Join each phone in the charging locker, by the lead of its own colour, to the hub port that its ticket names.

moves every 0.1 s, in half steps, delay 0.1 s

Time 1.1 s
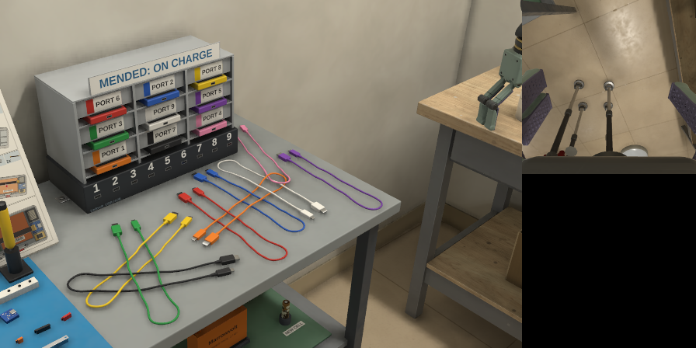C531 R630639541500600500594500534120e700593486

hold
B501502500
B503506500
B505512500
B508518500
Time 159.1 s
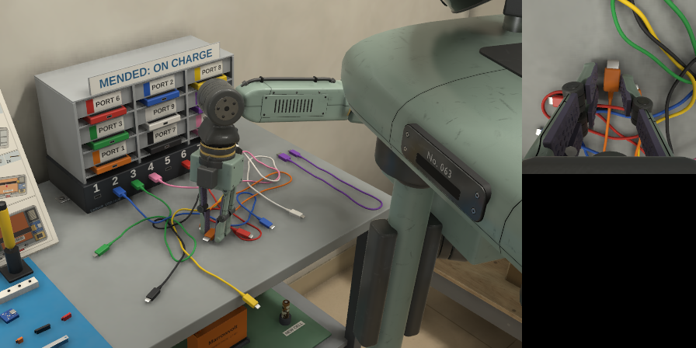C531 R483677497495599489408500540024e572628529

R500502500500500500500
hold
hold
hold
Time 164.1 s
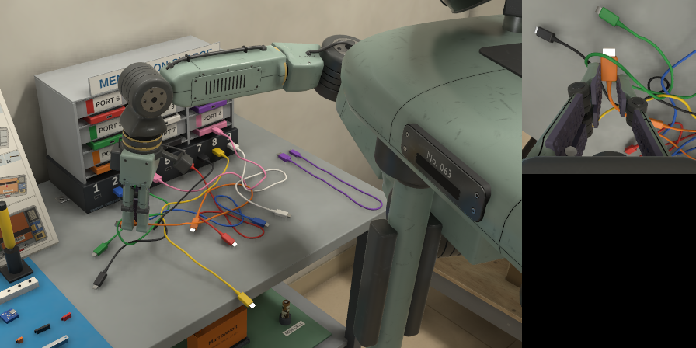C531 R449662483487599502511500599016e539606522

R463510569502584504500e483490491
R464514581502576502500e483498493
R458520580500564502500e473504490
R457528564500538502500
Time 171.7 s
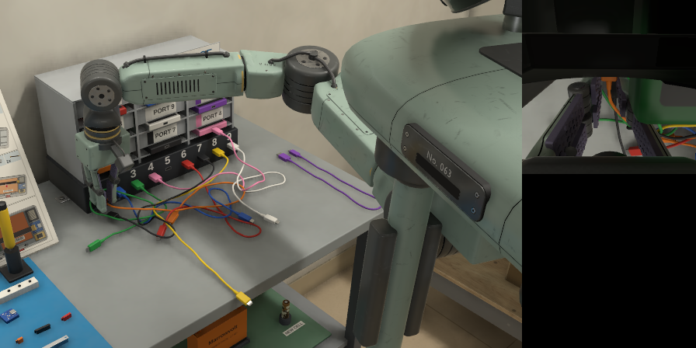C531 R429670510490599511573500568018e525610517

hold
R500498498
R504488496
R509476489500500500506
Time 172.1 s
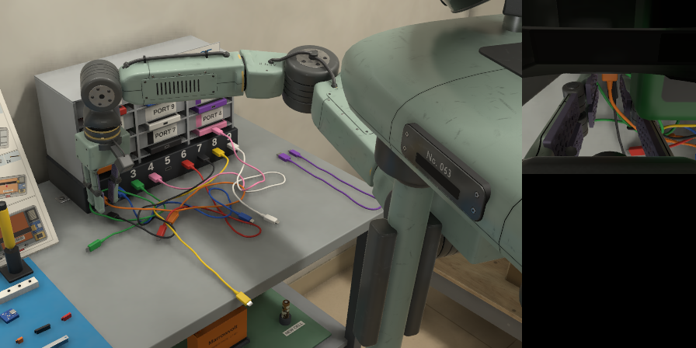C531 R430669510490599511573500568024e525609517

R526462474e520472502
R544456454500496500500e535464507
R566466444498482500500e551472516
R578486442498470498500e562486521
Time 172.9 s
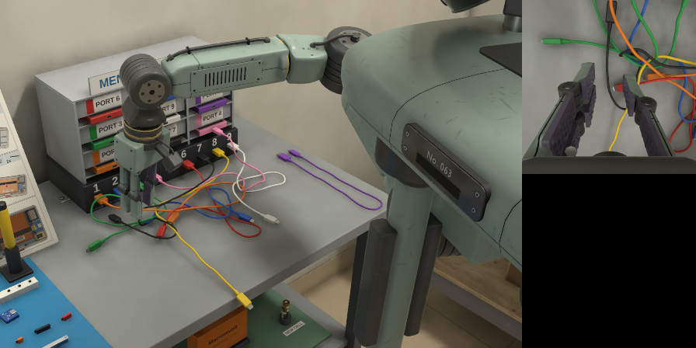C531 R451661494488599509558500581030e542602522

R509504493
hold
R500500500500500500500
hold
R500502502500500500487
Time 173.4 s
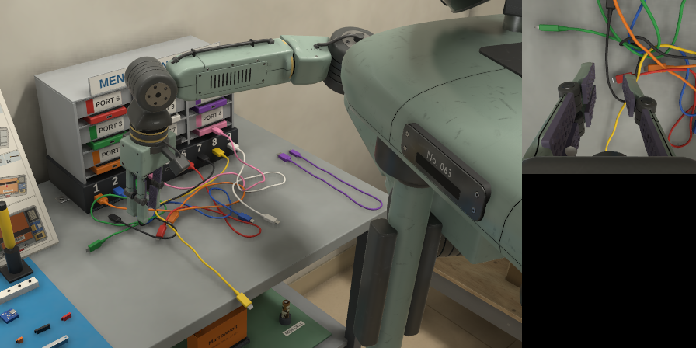C531 R453662493489599508558500582030e543603522

R496510502498500498500
R494520502496500494500
R490532503493500489500
R488542503491500485500
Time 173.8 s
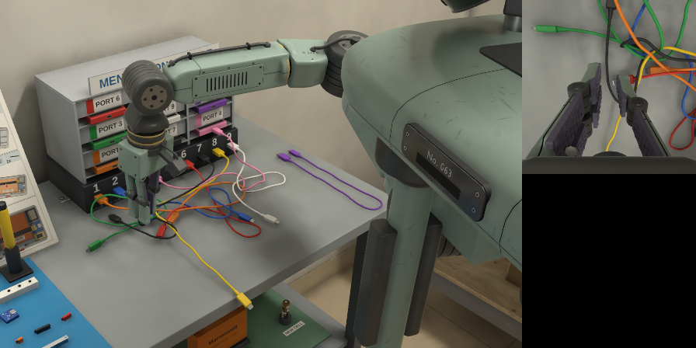C531 R452665493492599506558500582017e542604522

R488548503491500487500e470526496
R492544503493500493500e480520498
R498532500
R500522500
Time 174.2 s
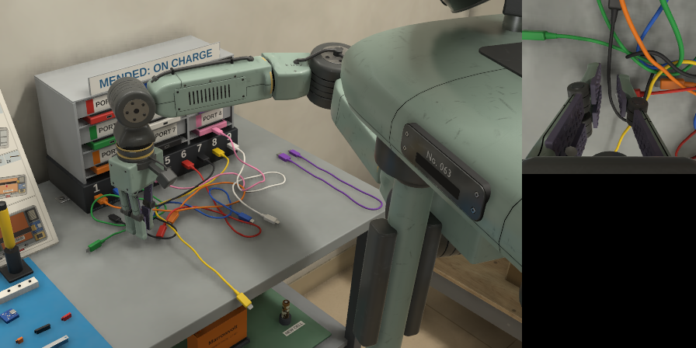C531 R450674494500600500557500582017e536610522

R500510500500500500500
hold
hold
R500500500500500500483
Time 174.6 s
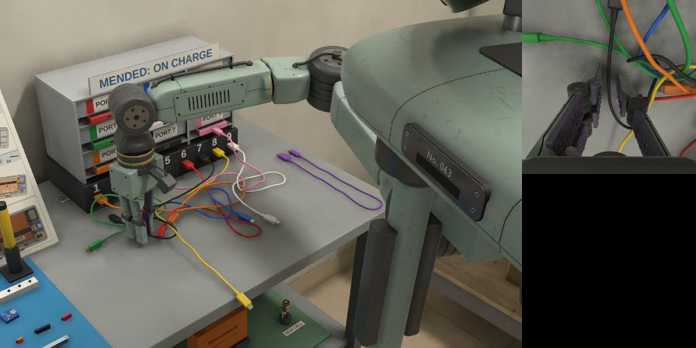C531 R450676494500600500557500582017e536611522

hold
hold
hold
hold
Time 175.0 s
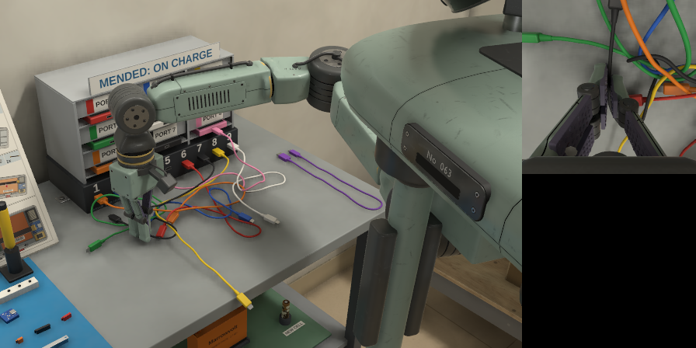C531 R450676494500600500557500582003e536611522

hold
hold
hold
hold
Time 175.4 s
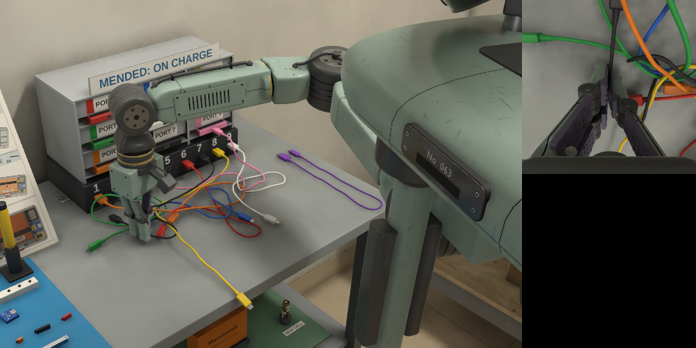C531 R450676494500600500557500582001e536611522

hold
R506488496
R513476491
R529462482
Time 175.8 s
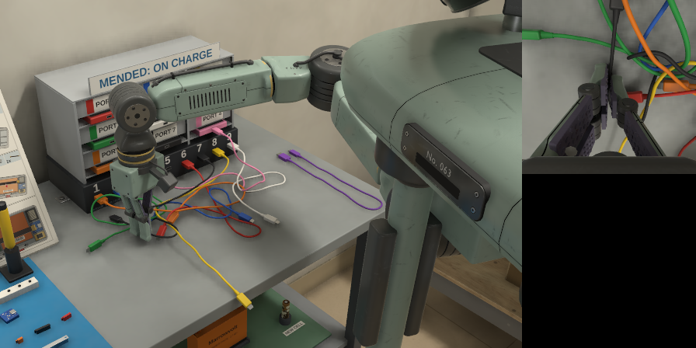C531 R451675493500600500557500582001e536611522

R542458471500498500500
R547464460500488500500e528474502
R542478454500472498500e518482501
R519490458500448498500e496498498
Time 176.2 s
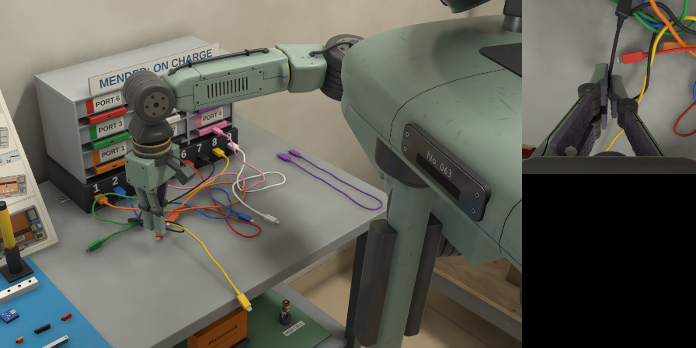C531 R459667486499600500552500585001e542606523

R493500466498426498500e478516498
R478504474498414500500e467520495
R476504482500414500500
R477504484500412500500
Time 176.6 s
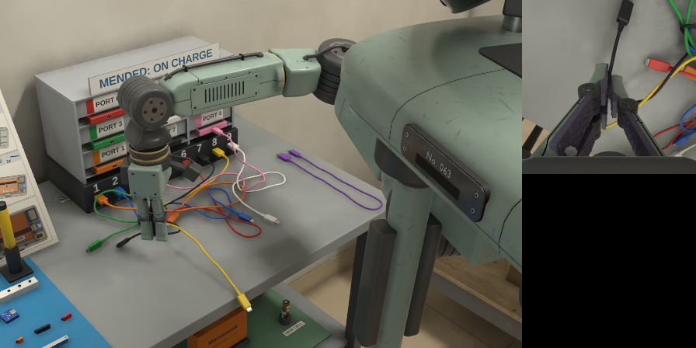C531 R458667479500600500500500600001e538608522

R477506486500414502500e473518494
R477508486500414502500e473516492
R477510486500412502500e473518492
R477512488500414500500e473520492
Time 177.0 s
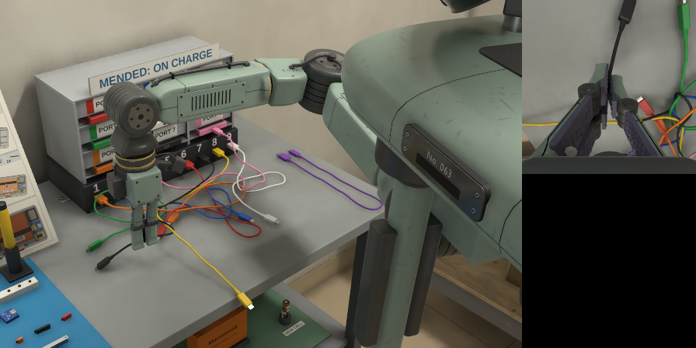C531 R453668476500600500440500580001e532612521

R477514488500412500500e471520490
R477516488500414502500e477518492
R475518488500414502500e475518490
R475524490500424502500e475522490
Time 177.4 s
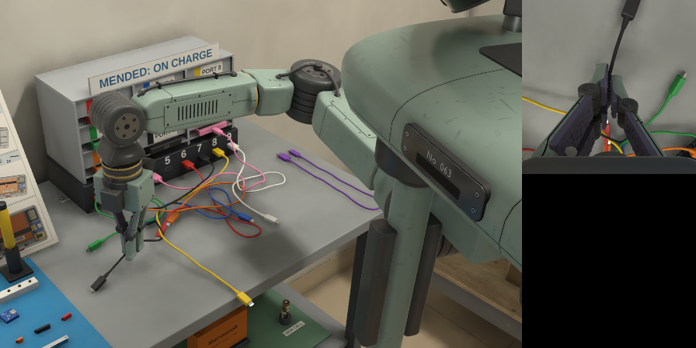C531 R448671473500600500404500526001e526616519

R477526490500442500500e477518490
R483522491500466500500
R490516495
R494508498
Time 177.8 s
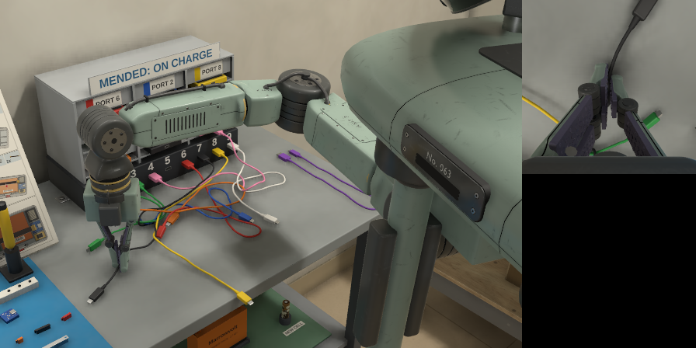C531 R444676472500600500400500492001e522620517

hold
hold
hold
hold
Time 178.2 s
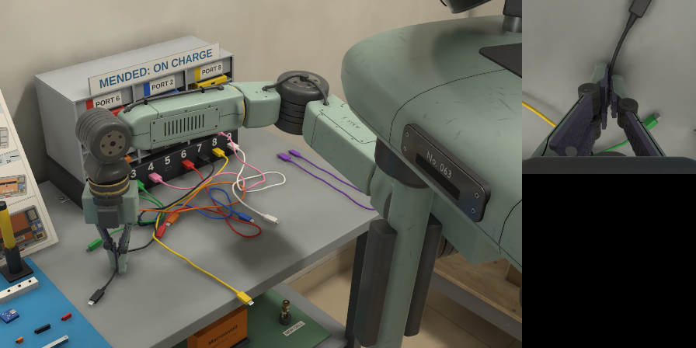C531 R443677471500600500400500492001e521621517

R497500490500490500500
R494500478500476500500
R491500469500462500500
R489500465500452500500
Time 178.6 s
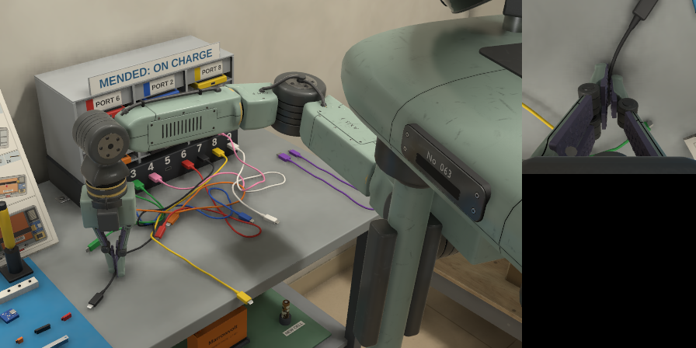C531 R442677469500600500402500480001e520621516

R489500469500460500500e481496488
R492500477498476500512e487494491
R497500490498490500500e492500495
hold
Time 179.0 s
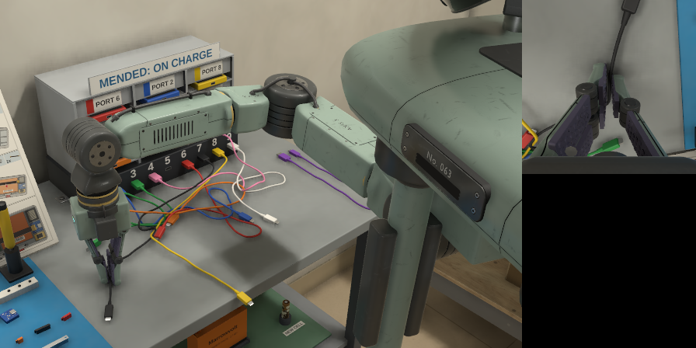C531 R440677463500600500410500457007e515621513

R500500500
R500498500500500500532
R500488500
R500474502
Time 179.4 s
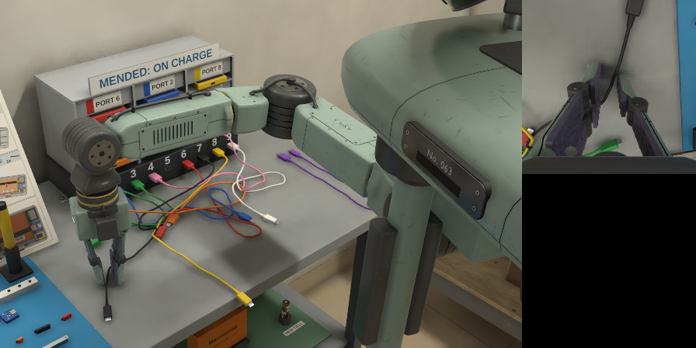C531 R441676463501600500410500456020e515621513

R503454510500506500500
R510438523498512500500
R524448550494524498500e542478523
R536470575490536495500e563492535
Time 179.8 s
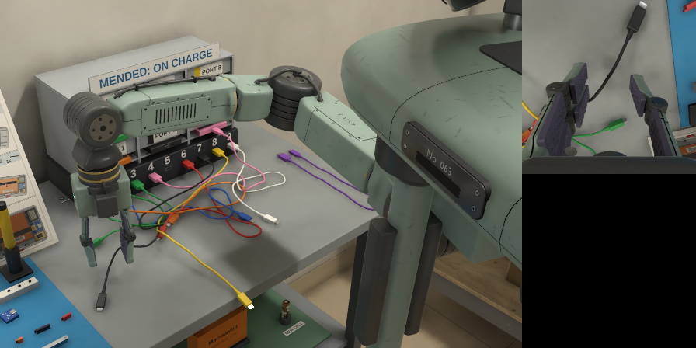C531 R442666466500600499408500462046e517617514

R541486587486544495500e575504540
R541492589486548497500
R541496587488546499500
R541498583488542499500
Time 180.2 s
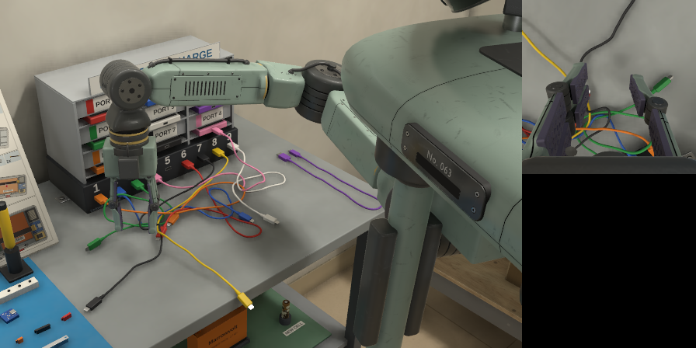C531 R452663487500599487400499498046e536618523

R534498569490530499500
R524496552496518498500
R517498533
R510500519500502500500e514494503
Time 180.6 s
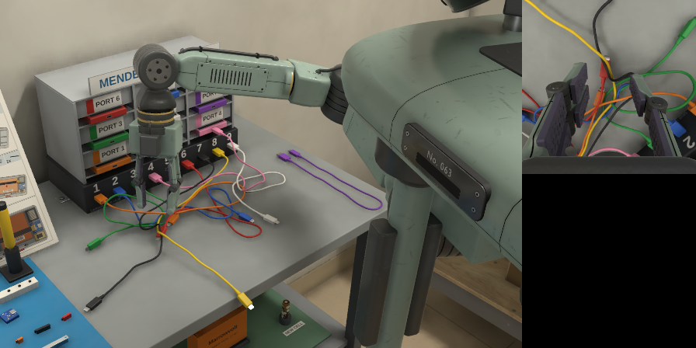C531 R457662498498599483401500514046e545621526

hold
R500500502
R500500500
hold
R500500502500500500469
R502506504504502500500
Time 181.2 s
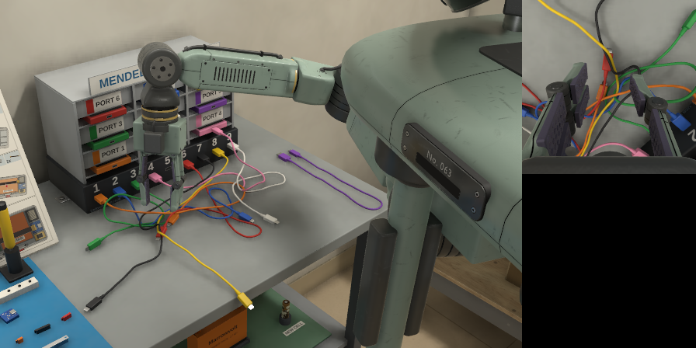C531 R458662500498598483401500514046e547620526

R507514509508506499500
R509526513516510497500
R511534517522514496500
R509538513520512496500
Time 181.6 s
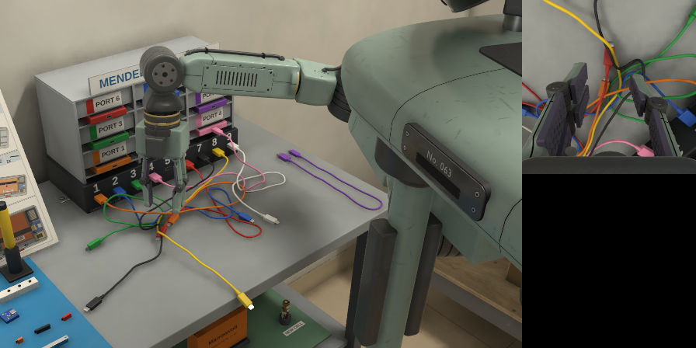C531 R460665502498599489402500518046e548620527

R507538507514508497500
R502532504
R500522502e500502500
hold
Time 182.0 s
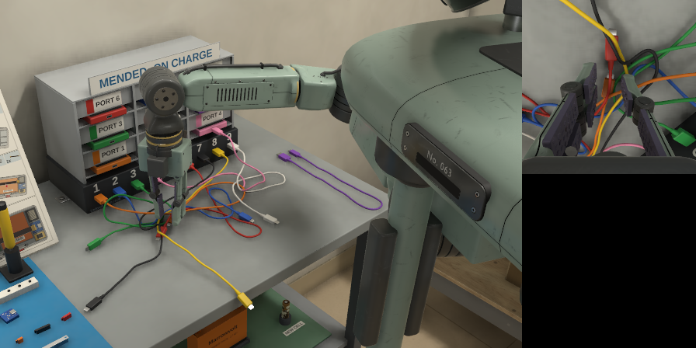C531 R461673504500600500403500524022e548620527

R500502500
hold
R500500500500500500485
hold
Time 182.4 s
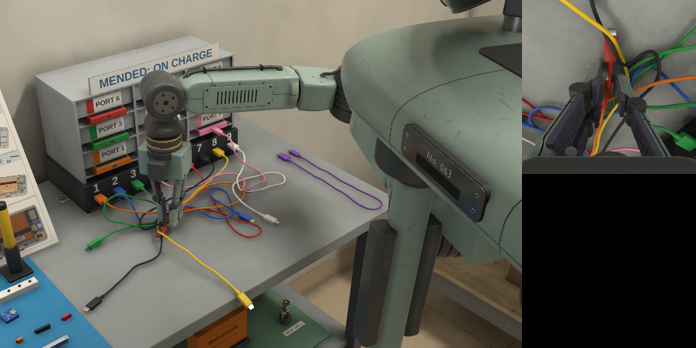C531 R461674504500600500403500524015e548620527

hold
hold
hold
hold
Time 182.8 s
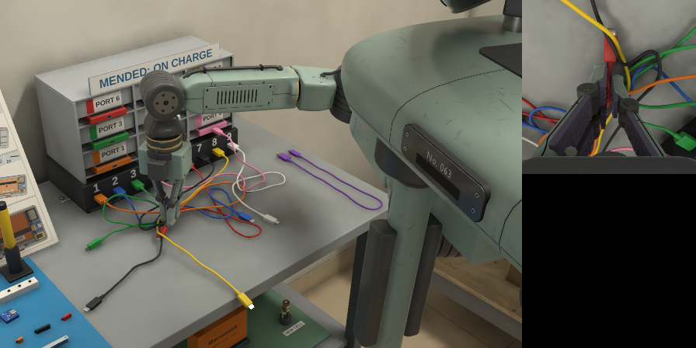C531 R461674504500600500403500524003e548620527

hold
hold
hold
hold
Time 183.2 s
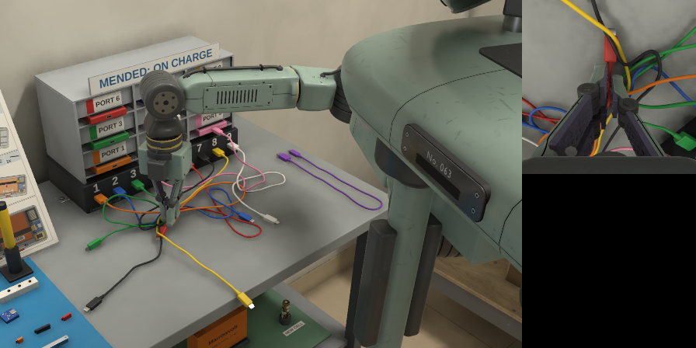C531 R461674504500600500403500524002e548620527

R512496495
R527492490500496500500
R545488486496478500500
R555488485490456501500
